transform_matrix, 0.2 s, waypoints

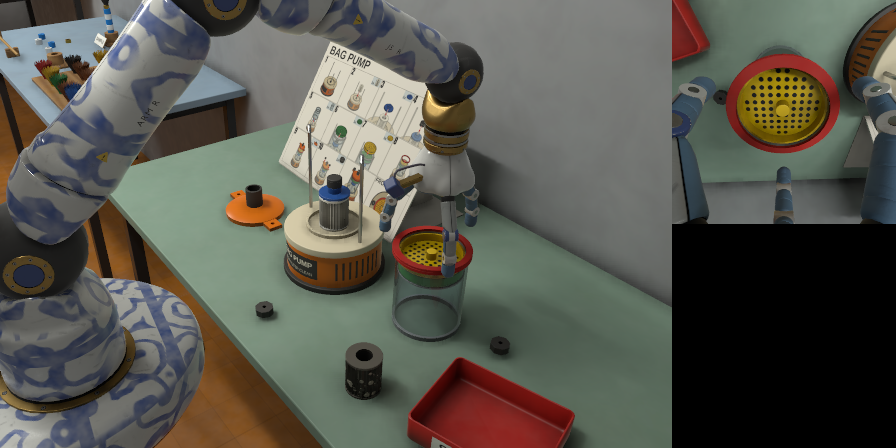R 581 -32 160, 2 4 -100, 37 93 4, 137, tips 0 -76 147, 66 38 147, -66 38 147. Base. Camera 85 -644 665, 40 75 -53, 88 -47 0
matrix: -0.930 0.368 0.020 0.581 0.369 0.929 0.037 -0.032 -0.005 0.041 -0.999 0.160; gripper: 0.137; thumb: 0.000 -0.076 0.147; index: 0.066 0.038 0.147; middle: -0.066 0.038 0.147
base: 0.000 0.000 0.000

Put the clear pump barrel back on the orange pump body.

matrix: -0.930 0.368 0.020 0.579 0.369 0.929 0.036 -0.031 -0.005 0.041 -0.999 0.106; gripper: 0.127; thumb: 0.000 -0.070 0.147; index: 0.062 0.036 0.147; middle: -0.062 0.036 0.147
